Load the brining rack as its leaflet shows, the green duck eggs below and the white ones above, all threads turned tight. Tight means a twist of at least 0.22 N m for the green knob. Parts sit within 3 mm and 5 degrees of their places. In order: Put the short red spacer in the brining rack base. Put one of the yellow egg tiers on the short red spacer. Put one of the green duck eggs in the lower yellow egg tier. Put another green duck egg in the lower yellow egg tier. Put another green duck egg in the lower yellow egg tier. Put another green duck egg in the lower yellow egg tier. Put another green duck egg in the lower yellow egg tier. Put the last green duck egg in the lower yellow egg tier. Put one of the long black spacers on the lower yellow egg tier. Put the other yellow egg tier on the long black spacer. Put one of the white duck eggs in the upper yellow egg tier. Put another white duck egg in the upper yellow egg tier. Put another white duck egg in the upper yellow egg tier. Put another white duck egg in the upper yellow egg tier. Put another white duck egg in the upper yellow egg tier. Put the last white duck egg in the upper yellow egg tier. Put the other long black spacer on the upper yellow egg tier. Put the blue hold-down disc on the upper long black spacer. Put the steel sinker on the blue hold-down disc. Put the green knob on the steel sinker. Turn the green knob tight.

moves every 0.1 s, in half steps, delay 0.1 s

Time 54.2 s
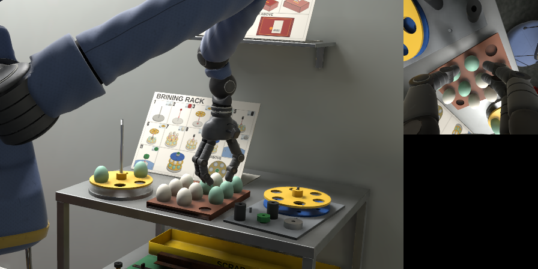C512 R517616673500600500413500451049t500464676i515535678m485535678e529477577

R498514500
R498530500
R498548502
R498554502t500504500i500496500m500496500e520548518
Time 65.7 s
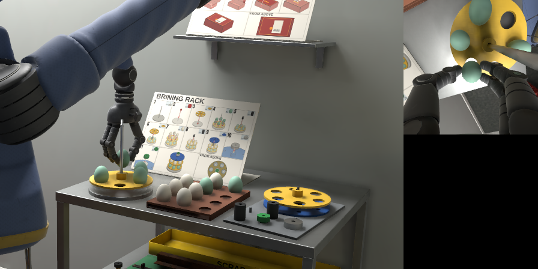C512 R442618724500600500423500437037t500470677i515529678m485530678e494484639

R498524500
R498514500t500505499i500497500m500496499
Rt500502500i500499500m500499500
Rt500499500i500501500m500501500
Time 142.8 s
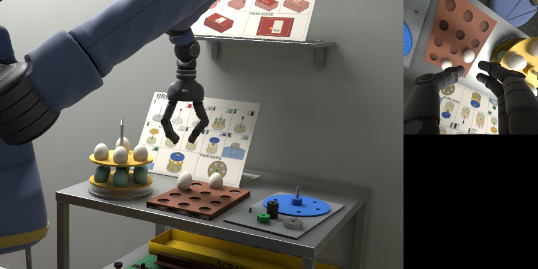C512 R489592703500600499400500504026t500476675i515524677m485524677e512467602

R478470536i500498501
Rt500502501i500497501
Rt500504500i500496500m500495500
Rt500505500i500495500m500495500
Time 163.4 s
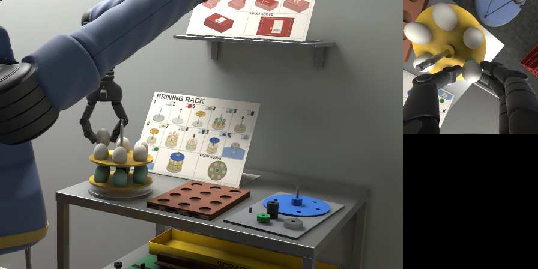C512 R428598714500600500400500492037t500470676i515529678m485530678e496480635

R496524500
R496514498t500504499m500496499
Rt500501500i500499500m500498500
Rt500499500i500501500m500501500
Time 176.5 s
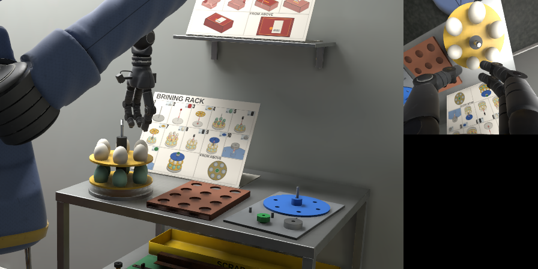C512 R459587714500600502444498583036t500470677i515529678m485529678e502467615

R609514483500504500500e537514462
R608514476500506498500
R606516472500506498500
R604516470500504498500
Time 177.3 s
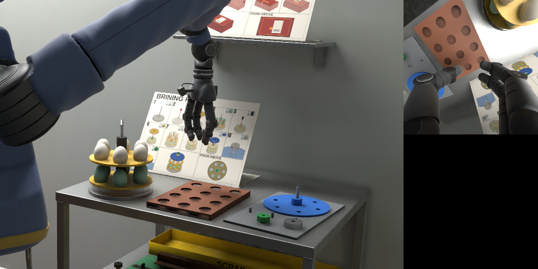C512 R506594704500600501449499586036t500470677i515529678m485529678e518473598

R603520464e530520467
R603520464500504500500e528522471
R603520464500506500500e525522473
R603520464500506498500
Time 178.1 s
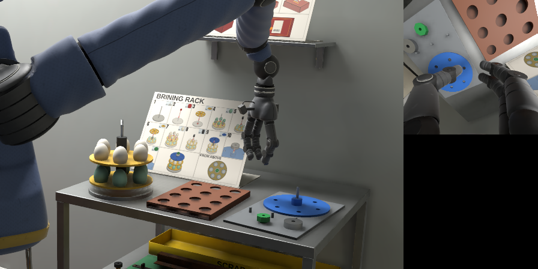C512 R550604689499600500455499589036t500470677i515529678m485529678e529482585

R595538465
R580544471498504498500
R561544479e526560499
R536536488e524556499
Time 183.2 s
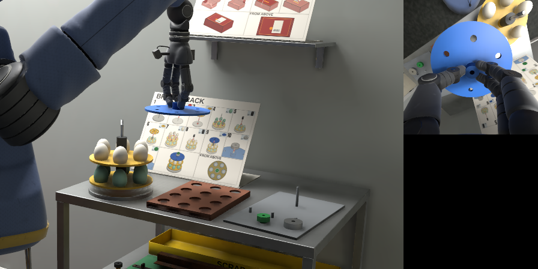C512 R482566699501600500450500587020t500478676i515519677m485522678e507455592

R389494523500496502500e473498545
R387502523e474502549
R389510521500498500500e474506551
R401518519500498500500e478512550
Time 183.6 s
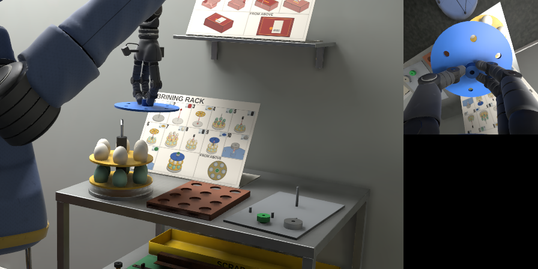C512 R459566703500600500448500586020t500478676i515519677m485522678e500454601

R418518516e483514542
R442514511500498502500i500494498m500489496e490512531
R463510506e496508518
R484504502
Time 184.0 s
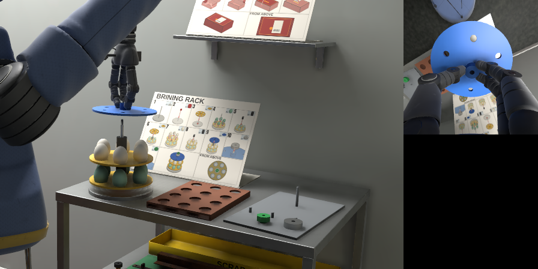C512 R444570706500600499447501585020t500478676i515519677m485522678e495455611

hold
R498496500
hold
R498498500502500500500
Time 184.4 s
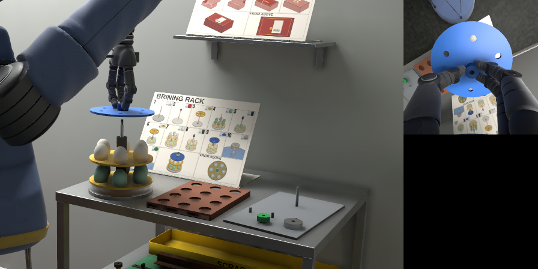C512 R443570706500600500447500585019t500478676i515519677m485522678e494456612

R498502500
R496506500502498498500
R496508500504496496500
R496510500504496496500
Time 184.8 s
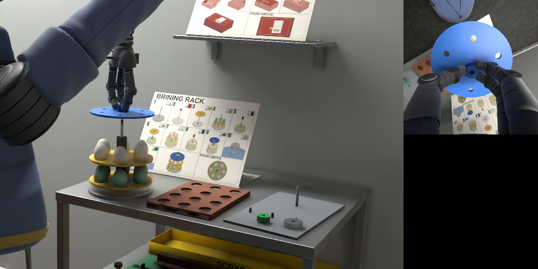C512 R443572706501600501446499584019t500478676i515519677m485522678e495456611

R496510498504496498500
R496510500
R496508500
R496508502
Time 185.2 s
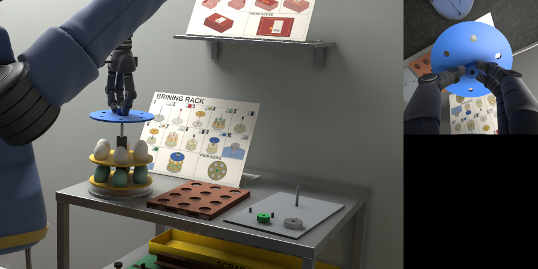C512 R443574706501600504445498583019t500478676i515519677m485522678e496457611

R496508502
R498508500
R498510500
R496506500
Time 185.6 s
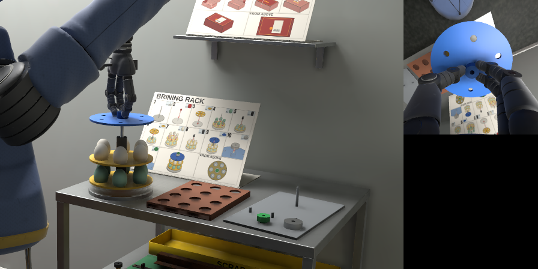C512 R443577706501600504445498583019t500478676i515519677m485521678e497459612

hold
hold
R498498500
R498506500t500510497i500495499m500491497
R498514502498500498500t500508497i500496499m500492497
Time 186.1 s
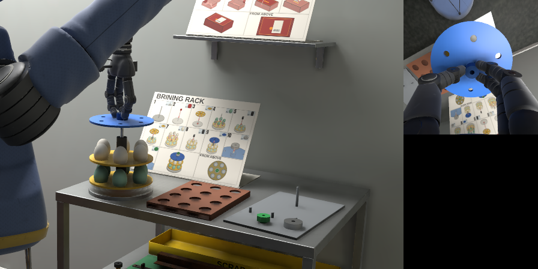C512 R443578706501600504445498583019t500478676i515519677m485522678e497459613

R498526502i500497499
R496534502t500507498m500493498e504516515
R496538500t500506498i500497499e509520513
R498534500e509520513
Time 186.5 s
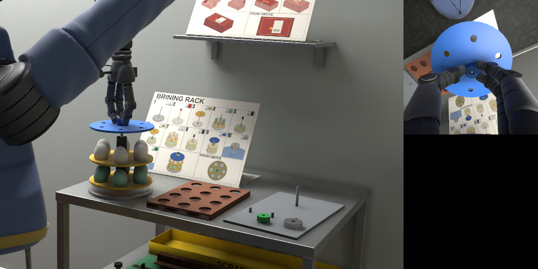C512 R443583706502600503445499583020t500478676i515520678m485522678e498462615

R498526500e509518511
R496516500t500504498i500498499m500495498e507512507
R496506500t500502500i500499500m500498500e506506503
Rt500499500i500501500m500501500
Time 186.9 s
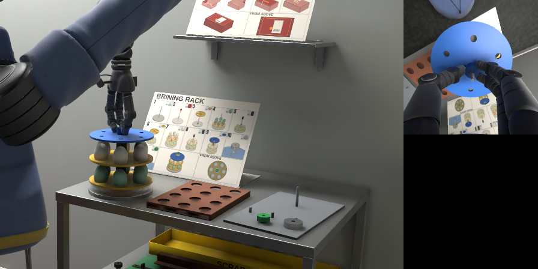C512 R443589706502600503445499583020t500478676i515520678m485522678e499465618

Rt500498500i500502500m500502500
Rt500497500i500504500m500503500
R498498502t500496500i500505500m500504500
Rt500494500i500507500m500506500
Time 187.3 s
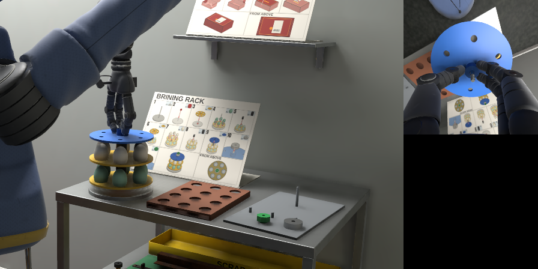C512 R443589706502600503445499583025t500476677i515522678m485524679e499465618

Rm500504500
Rm500502499
hold
hold
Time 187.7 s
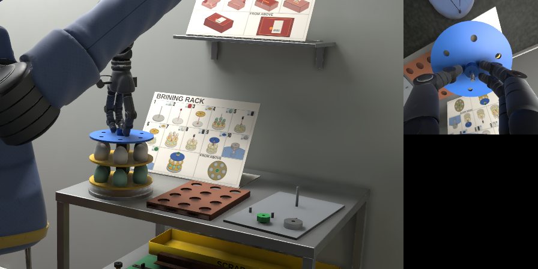C512 R443589706502600503445499583036t500470677i515528678m485529678e499465618

hold
R496484500
R498468498t500496500i500505500m500504500
R505448489500494500500t500491500i500509500m500509500
R515438476500486500500e502466452
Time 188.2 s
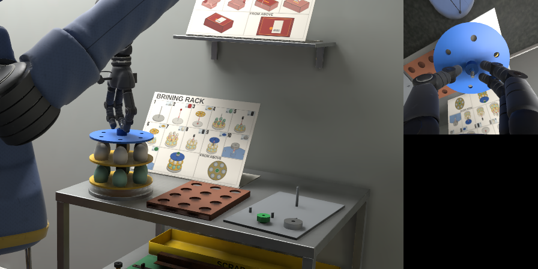C512 R443585706502600503444499583040t500468677i515530678m485530678e498463616

R536438454500476500500e512460429
R554448434498470500500e524466412
R569462426498468500500e535476405
R573476426498468500500e535486407
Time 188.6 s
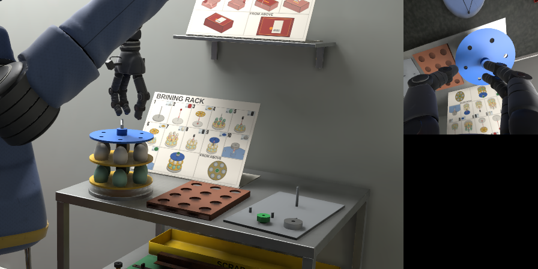C512 R452574695502600503430499572054t500461677i515537678m485538678e501455602

R580494433498468498500e536494416
R586512440496466498500e539506426
R589522446496466498500e538512434
R589530448496468500500e538516438
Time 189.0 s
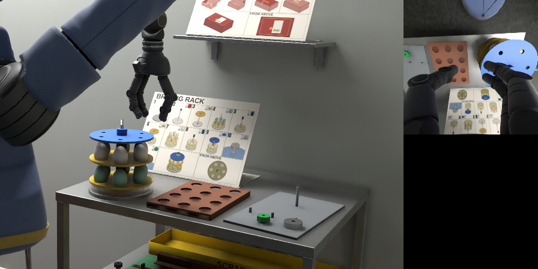C512 R470574681501600503415500552054t500461677i515537678m485538678e509454583

R588534450498468498500e535520442
R588536452498468498500e535522446
R590538454498468498500e532522449
R590538454498468498500e530524451
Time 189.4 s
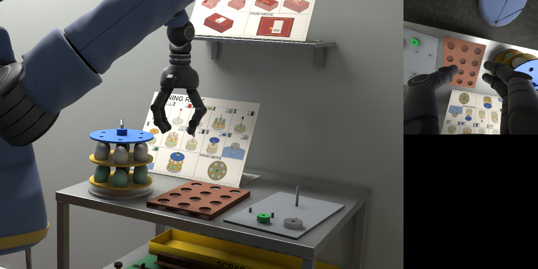C512 R490581670500600502405500531054t500461677i515537678m485538678e517458569

R590540456498468498500e530526453
R590542458498466498500e527528457
R590542458498466498500e525526461
R590544458498468498500e525528461
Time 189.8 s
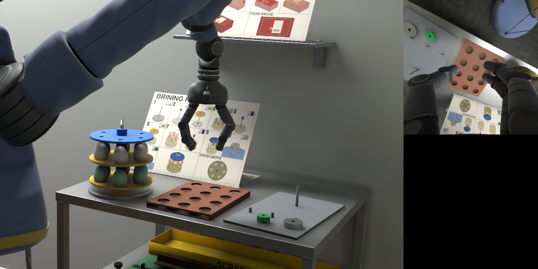C512 R507589662500600501400500510054t500461677i515537678m485538678e523463559

R590542458500468498500e537546460
R590544458500468498500e545562457
R589546460498468498500e549572457
R589546460498468498500e545574461
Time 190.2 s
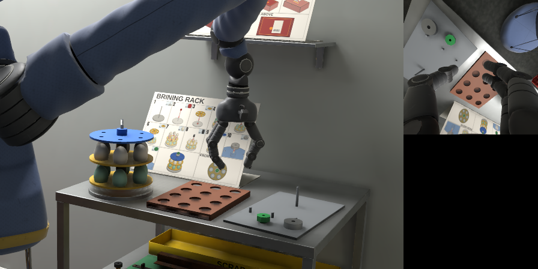C512 R529600652499600501402500482054t500461677i515537678m485538678e530471550

R587546462498466498500
R587544462498466498500e530556467
R587544462500468498500e530562467
R587546462500470498500e523552473
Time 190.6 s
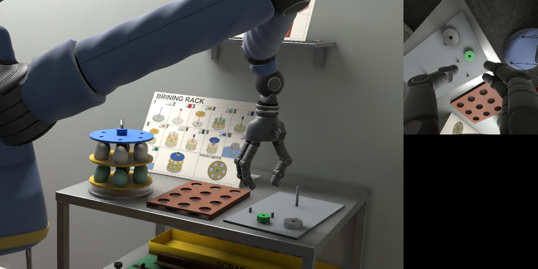C512 R548611644499600500409499459054t500461677i515537678m485538678e537484542

R576542467500474498500e518544480
R564532473498480496500e522554480
R543522481e518546484
R525512489500496498500
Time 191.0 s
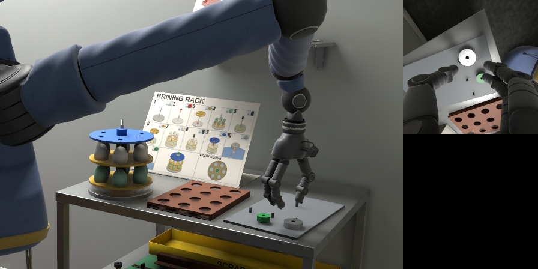C512 R563619638499600500417499445054t500461677i515537678m485538678e542495537

R511502495
hold
hold
hold
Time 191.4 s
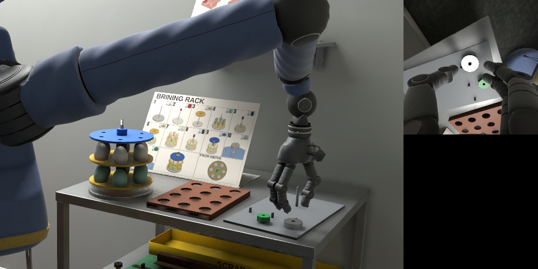C512 R567621636500600500418500443054t500461677i515537678m485538678e543498535

hold
hold
R500510502
R502524502t500502500i500498500m500498500
R502542502t500504499
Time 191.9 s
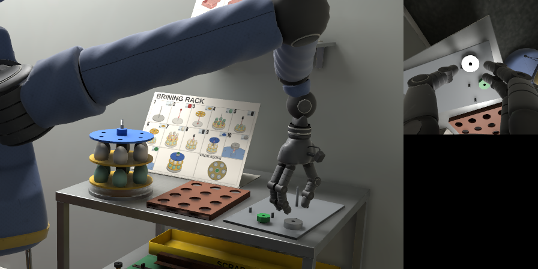C512 R567622636500600500418500443054t500461677i515537678m485538678e543498535

R502548502t500503500i500497500m500497500
R500540500t500505500i500495500m500496500
R498524500500502500500t500504500m500496500
Rt500505500i500495500m500496500
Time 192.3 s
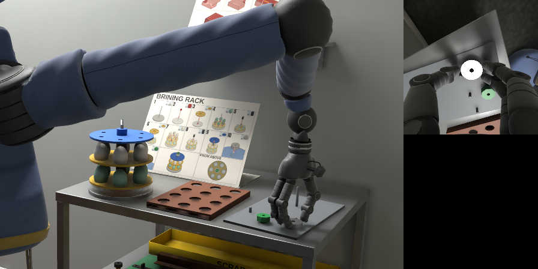C512 R568632636500600500418500443046t500465677i515533678m485534678e545504537

R496500502t500505500i500496500m500496500
Rt500499500i500496500m500496500
Rt500502500i500499500m500499500
Rt500507498i500495499m500495499
Rt500514496i500493498m500492498
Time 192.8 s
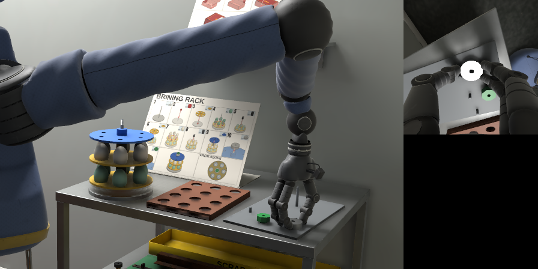C512 R567633636500600500417500444040t500468677i515530678m485531678e546505538

Rt500515495i500491497m500490497
Ri500490498m500489498
Rt500514496
Ri500490498
Rm500489497
R498494500
R498482500
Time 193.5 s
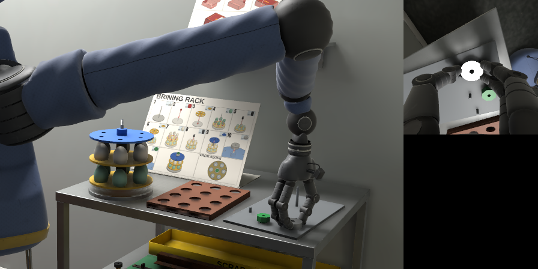C512 R567633636499600500417499444038t500469676i515529678m485531678e546505538

R496466502e494482499
R478452512500506498500
R459444523500516498500
R435444539498526500500
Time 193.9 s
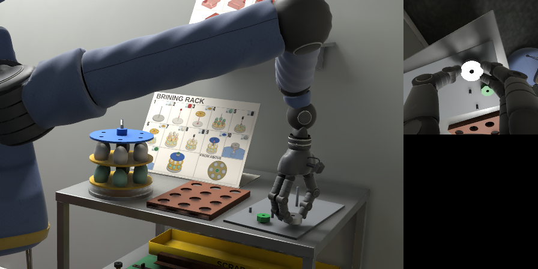C512 R567629636500600500417500444038t500469676i515529678m485531678e544501537

R420446549498532502500
R409448558500534500500e493478543
R409448558500534500500e491476543
R407450557500534502500e492482547
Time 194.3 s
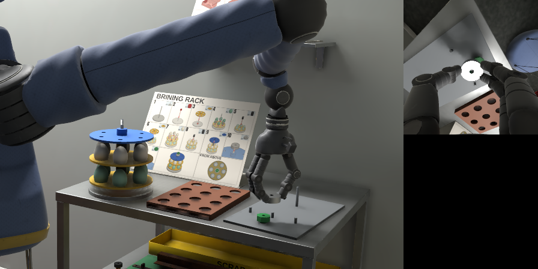C512 R551617646500600500406500465038t500469676i515529678m485531678e543496543

R407454555500536502500e492484549
R409454556500536502500e486474553
R407452557500534502500e471448559
R407452557500534502500e469450561
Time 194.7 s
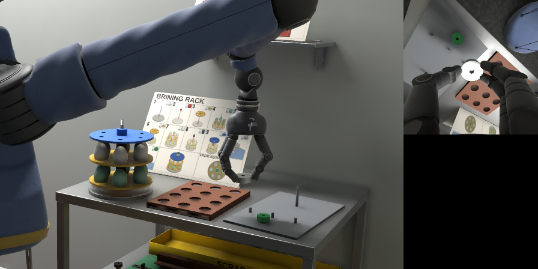C512 R534608657501600500401500487038t500469676i515529678m485531678e540490554

R407452557500534500500e475466559
R407454555502536500500e481482558
R407454555502536502500e477478560
R407454555500534502500e458454564
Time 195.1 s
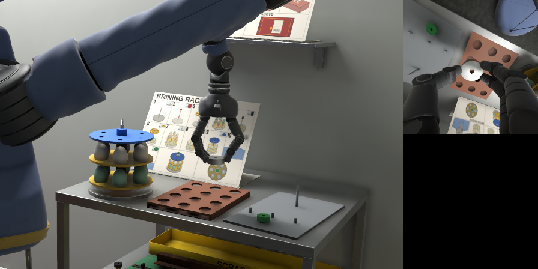C512 R513598670501600500401501515038t500469676i515529678m485531678e534481568

R407454557500534502500e452452565
R405454557500534500500e460468564
R407456555500536502500e468484563
R409456556502536502500e466486562
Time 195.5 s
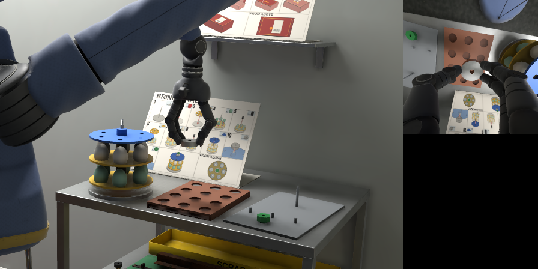C512 R496590681500600499407500537038t500469676i515529678m485531678e524472582

R409454558502534502500
R407454557500534500500e448470562
R405456557500534500500e434456561
R405456557500534500500e439466559
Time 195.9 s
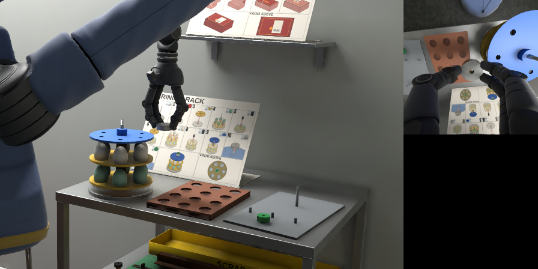C512 R474580694500600500422500562038t500469676i515529678m485531678e515467596

R409456556502534502500e451484559
R420462549502530502500e457494553
R431466540500522500500e462494546
R448476528500512500500e472498535
